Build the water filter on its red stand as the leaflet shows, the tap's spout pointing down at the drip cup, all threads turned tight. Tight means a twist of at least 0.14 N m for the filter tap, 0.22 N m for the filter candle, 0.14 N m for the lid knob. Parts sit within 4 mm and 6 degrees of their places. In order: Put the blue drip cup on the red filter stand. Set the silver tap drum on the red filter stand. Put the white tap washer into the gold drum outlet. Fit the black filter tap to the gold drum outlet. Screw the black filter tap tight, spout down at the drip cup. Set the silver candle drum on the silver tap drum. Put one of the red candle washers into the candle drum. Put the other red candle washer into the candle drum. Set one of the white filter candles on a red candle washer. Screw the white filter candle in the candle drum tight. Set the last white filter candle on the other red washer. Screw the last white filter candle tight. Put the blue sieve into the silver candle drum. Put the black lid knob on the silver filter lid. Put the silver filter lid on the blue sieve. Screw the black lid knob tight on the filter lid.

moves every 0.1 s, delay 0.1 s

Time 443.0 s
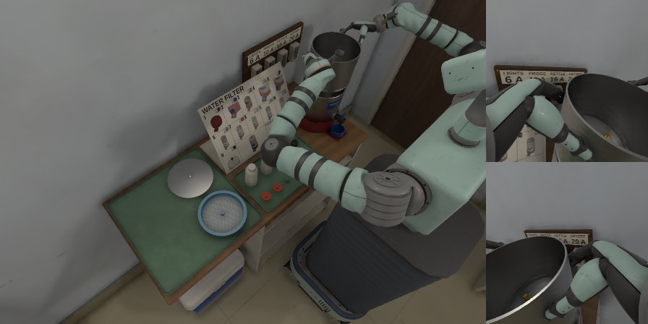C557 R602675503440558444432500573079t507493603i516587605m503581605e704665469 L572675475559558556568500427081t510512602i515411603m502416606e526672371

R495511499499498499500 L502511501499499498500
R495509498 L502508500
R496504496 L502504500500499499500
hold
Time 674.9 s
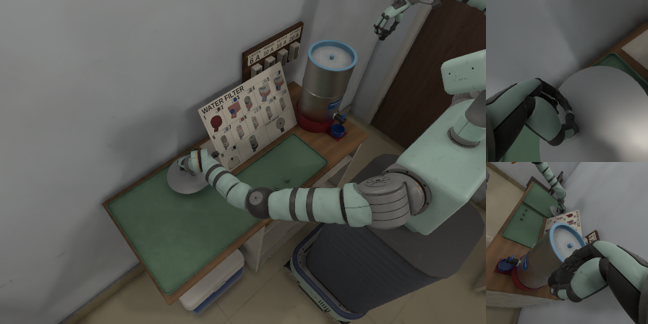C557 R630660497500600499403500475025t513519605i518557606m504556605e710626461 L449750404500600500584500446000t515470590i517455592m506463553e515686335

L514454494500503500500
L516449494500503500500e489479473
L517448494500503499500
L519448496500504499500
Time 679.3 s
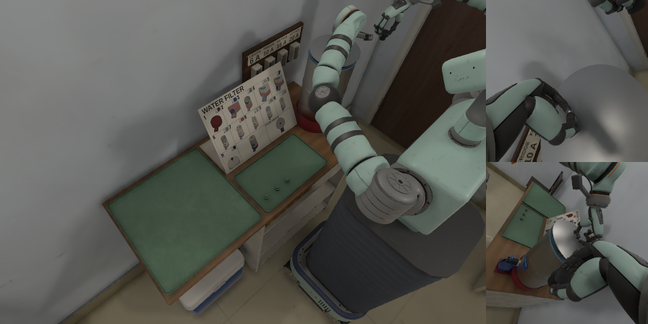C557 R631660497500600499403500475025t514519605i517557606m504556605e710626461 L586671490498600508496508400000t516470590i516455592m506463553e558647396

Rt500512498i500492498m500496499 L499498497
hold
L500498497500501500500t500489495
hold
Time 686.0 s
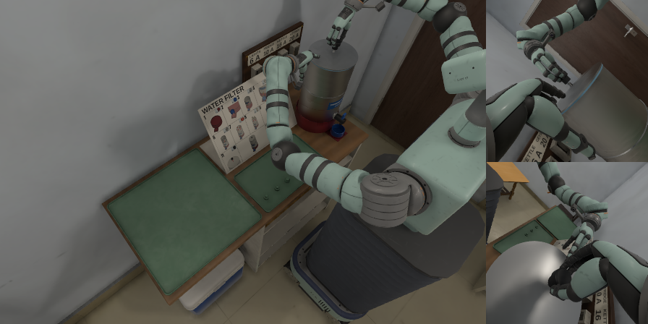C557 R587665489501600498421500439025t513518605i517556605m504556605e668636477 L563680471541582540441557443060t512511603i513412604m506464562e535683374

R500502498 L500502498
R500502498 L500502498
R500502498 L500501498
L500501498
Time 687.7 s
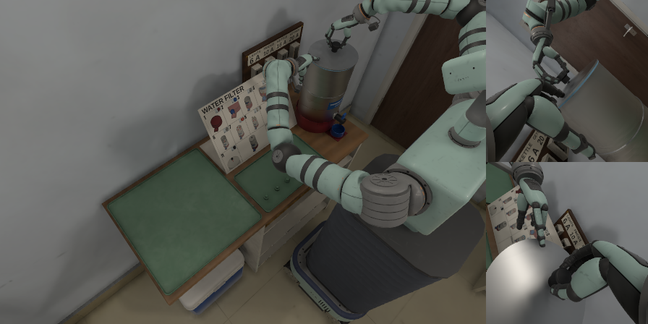C557 R587667489499600498411500546024t513519605i518556605m503556605e681625473 L563682471541582540441557443061t512511603i513410603m506464562e535684374

R500498499500542500500 Li500504501
R500498499500542500500
R500498499500542500500 Li500504502
R500498499501542500500t502515496
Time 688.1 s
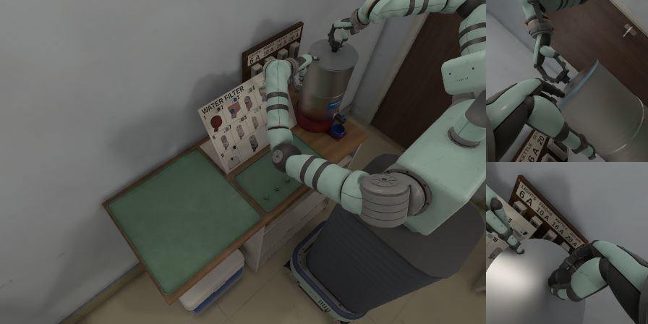C557 R587667489498600498456501590024t513519605i518556605m503556605e671616470 L563682471541582540441557443061t512511603i512410603m506464562e535684374

R500499499501541500500t502516496 Li501504502
R501499498500541500500 Li501505502
R501498498500539499500
R500498499500524499500
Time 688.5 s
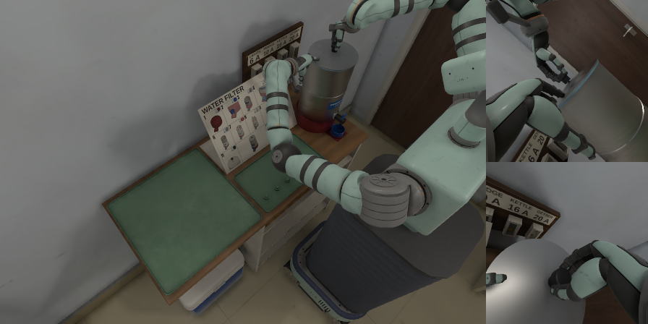C557 R587667489498600500517500599024t513519605i518556605m503556605e656608465 L563682471541582540441557443061t512511603i513410604m506464562e535684374

R500498499500508500500
hold
Rt502512497i499493498m501496498
Rt502509498i499494499m500497499
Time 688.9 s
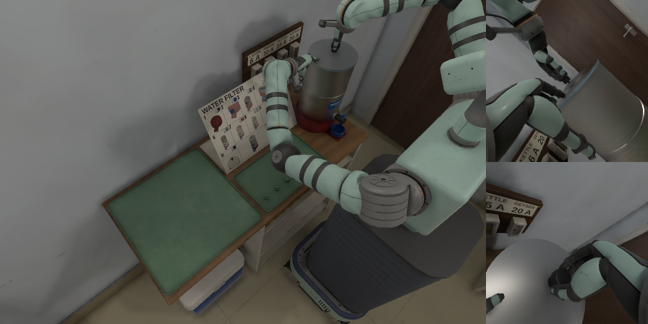C557 R587667489498600501531500595024t513519605i518556605m503556605e654607464 L563682471541582540441558443061t512511603i513411604m506464562e535684374

R500499498500497499500t501504500i500498500m500499500
R499499498500491498500t499500500i501500500m499500500
R500499498499477499500t500499500i500501500m500501500
R500499498499463500500t500498500i500502500m500502500
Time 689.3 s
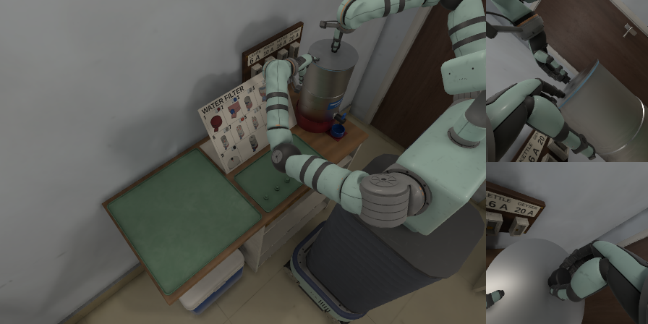C557 R586667489500600500519500598027t513518605i519557606m503557605e658609466 L563682471541582540441558443061t512511603i513411604m506464562e535684374

R501499498500457500500t500498500i500502500m500503500
R501499499500456500500t500495500i500505500m500506500
R500499499500456500500t500496500i500506500m500506500
R500498498500455501500t500498500i499504500
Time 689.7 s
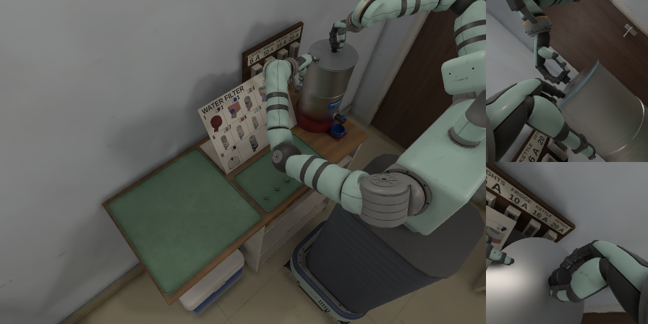C557 R587667489501600500456500590034t513515605i519561606m503561605e673619472 L563682471541582540441558443060t512511603i513411604m506464562e535684374

R500498498499455501500
R500499498499455500500e517515503
R500499499500456500500
R500499499500456501500
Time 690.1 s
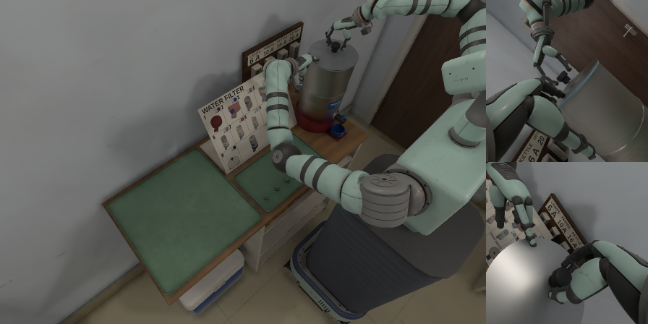C557 R587667488501600500409501542038t513513605i518564606m503564605e682626473 L563682471541582540441558443060t512511603i513411604m506464562e535684374

R500499499499455500500
R500499498499457500500
R499498498500472501500
hold
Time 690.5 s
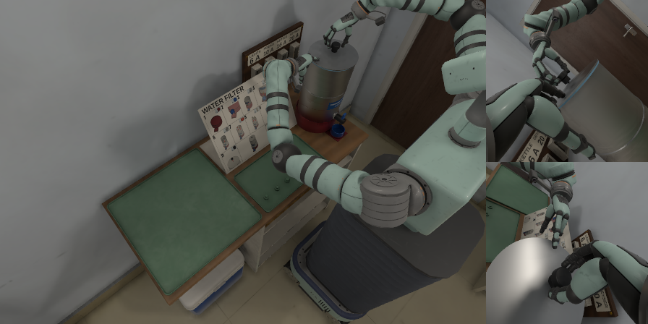C557 R587667489500600499402500480038t513513605i518564606m503564605e678633476 L563682471541582540441558443060t512511603i513411604m506464562e535684374

R501499498500498500500
hold
Li500503501
R499498499501498500500t500505500i500496500m501498500
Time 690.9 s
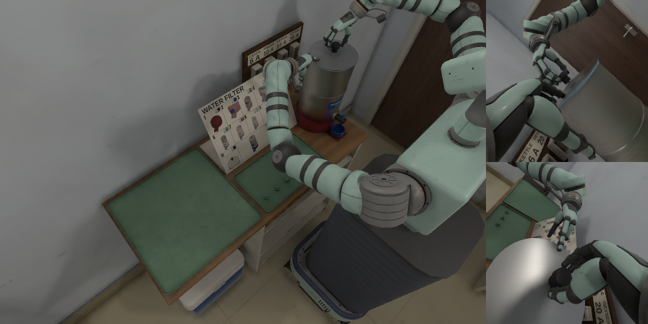C557 R587667488500600499403499475038t513513605i518564606m503565605e678634476 L563681471541582540441558443060t512511603i513411604m506464562e535684374

R499498499501481499500t500507500i500494500m501495500
R500499499501463499500t500507500i500494500
R499500499500464500500t500505500i500496500m500495500 Li500503501
R499499498500476500500t500504499i500497499m500499500
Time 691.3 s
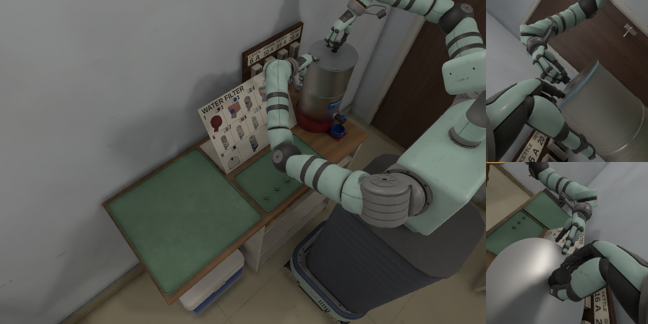C557 R587667489500600500418500443028t513519605i518559606m504560605e669637477 L563682471541582540441558443060t512511603i513411604m506464562e535684374

Rt500511497i500493498m500498499
R500499498500501499500t500518495i500489497m500497499e497505501 Le501499502
R500499498500518499500t500519494i500489497m500496498e512503501
R500498498501534500500i499489497 Li500502501
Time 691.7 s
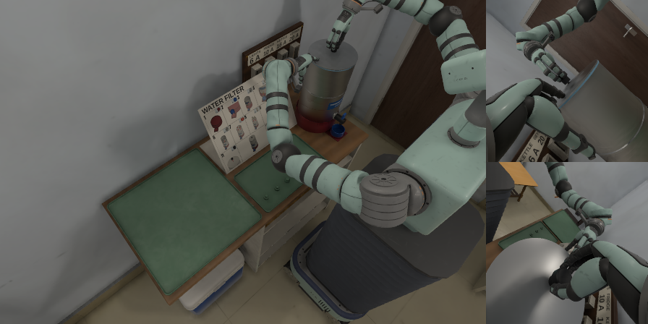C557 R587667489501600500423500436025t513520604i518557605m504559605e669638477 L563681471541582540441558443060t512511603i512412604m506464562e535684374

R500499498501542500500t502519494i499488496m500495498
R499498499500543500500t502518495
R499498499500542500500t503518495i499487497m500494499 Li501502501
R499498499500542501500
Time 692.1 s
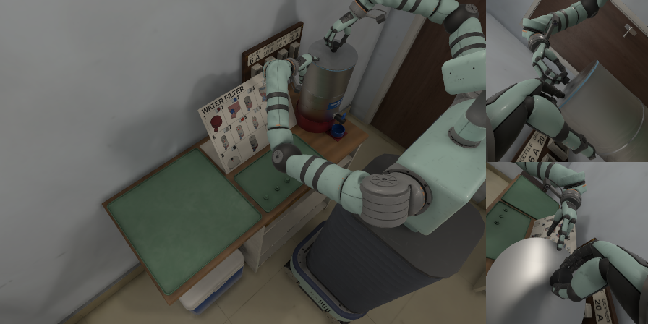C557 R587667489501600500400501493024t512521604i518557605m504559605e680633475 L563682471541582540441558443061t512511603i512411604m506464562e535684374

R500498499500542501500
R500499499500543500500t502516496i499490497m500496499
R500499499500543500500t502513497i499491498
R500499499500543500500t502511498i499492498m500497499
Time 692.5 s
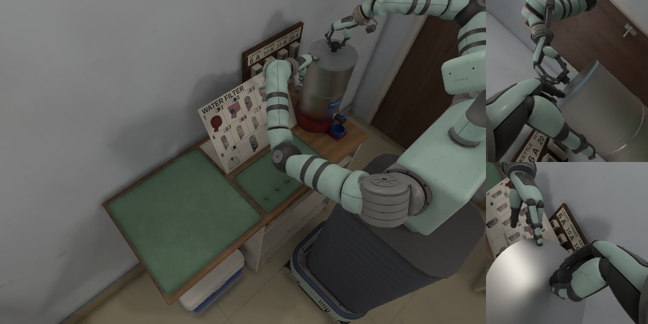C557 R586667489500600500417501555024t512521604i518557606m503558605e680625473 L563682471541582540441557443061t512511603i513411604m506464562e535684374

R500499499500543500500t502510498i499493498
R500499499500543500500t502509498m500498499
R500499499500543500500t501508498i500494498e466477491 Li500504501
R500499499500543499500t501509498
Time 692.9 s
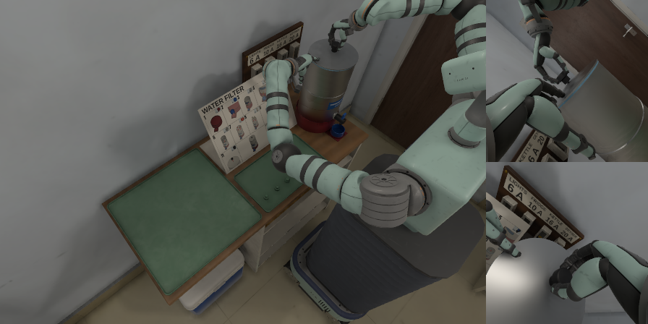C557 R586667489500600499467501594025t513521605i518557605m503559605e668617471 L563682471541582540441557443061t512511603i513410604m506464562e535684374

R501499499500543499500t501511497i500492498m500497499e460476484
R501498499500541500500t502516496i499490498m500496499
R501498499501527500500t502518495i499488497m501495499 Li500504502
Rt502518495
